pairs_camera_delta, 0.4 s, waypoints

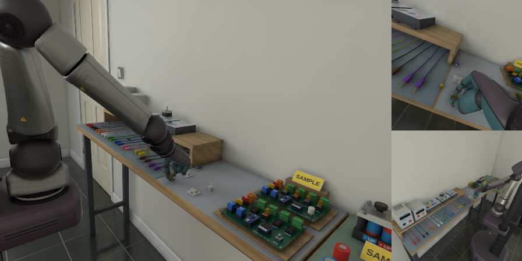R -82 149 814, -24 84 49, 80 -12 59, 1, tips 15 35 125, 16 58 126, 7 44 66, -10 42 59, -21 41 53. Base. Camera 375, 6 -97 -24

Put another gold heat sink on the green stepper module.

position x=+0 y=+0 z=+0 grip=+4 thumb thumb_x=+0 thumb_y=-3 thumb_z=+0 index index_x=+0 index_y=+3 index_z=+0 middle middle_x=+0 middle_y=+1 middle_z=+4 ring ring_x=+0 ring_y=+0 ring_z=+3 little little_x=+1 little_y=-2 little_z=+3 | base forward=+0 left=+0 turn_left=+0.0
